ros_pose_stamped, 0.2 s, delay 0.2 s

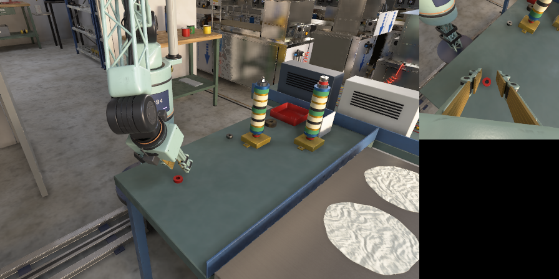R 648 -255 69, -28 52 -81, 88 47 0, 47. Camera 1252 -669 609, -63 58 -52, 67 75 2
pose: {position: {x: 0.6477, y: -0.2548, z: 0.0685}, orientation: {x: -0.488, y: -0.816, z: -0.161, w: 0.265}}
gripper: {position: 0.0468}

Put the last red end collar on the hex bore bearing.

pose: {position: {x: 0.6481, y: -0.2596, z: 0.0645}, orientation: {x: -0.490, y: -0.818, z: -0.155, w: 0.258}}
